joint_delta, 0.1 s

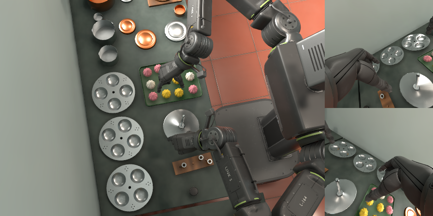R joints 103 59 -92 134 68 -70 85, 448 -126 219, -1 26 -96, 100 1 0, 48, tips 13 -3 105, 13 79 107, 5 36 62, -8 34 55, -18 33 49. L joints 117 40 -108 130 66 -65 104, 449 47 216, 0 -26 -96, -100 -1 0, 45, tips 13 0 106, 13 -78 107, 5 -36 62, -8 -34 55, -18 -33 49. Torso joints 672. Base. Camera 553 270 1402, -5 -27 -96, -98 20 0

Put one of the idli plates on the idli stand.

R442457477376468586416508t500497500i500507498m500500501r500500500l500500501 L433467461392430554499511t500508498i500492498m500500501r500500500l500501501 T499 B500500500
